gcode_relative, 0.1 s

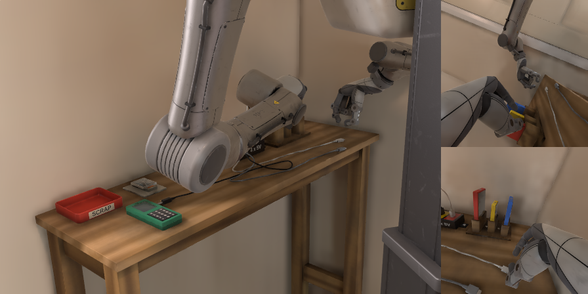R 699 -182 52, -6 34 -94, 95 30 5, 7, tips 17 34 122, 19 67 124, 7 47 80, -11 44 71. L 612 6 121, 69 -14 -71, -36 79 -50, 9, tips 16 -33 134, 16 -68 136, 7 -47 80, -11 -43 72. Base. Camera -574 415 449, 93 -18 -31, -21 -98 -4

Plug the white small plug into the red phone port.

T1 G91 G1 X0.0 Y0.0 Z0.0 A0.0 B0.0 C0.0 S6.6
T2 G91 G1 X-5.9 Y-6.7 Z1.7 A-3.3 B-1.3 C-0.7 S9.4
